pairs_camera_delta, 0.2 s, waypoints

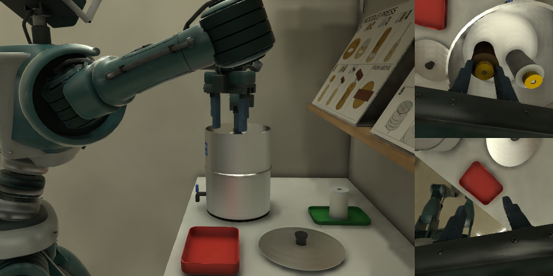R 51 -31 805, 2 98 20, 79 11 -61, 63. L 88 -14 1020, 1 98 20, 7 -21 98, 37. Base. Camera 448, -2 -98 -20

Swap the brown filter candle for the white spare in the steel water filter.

R: position x=+0 y=+0 z=+0 | L: position x=+0 y=+0 z=+0 rotation rx=+0.6 ry=+29.1 rz=+5.9 | base forward=+0 left=+0 turn_left=+0.0
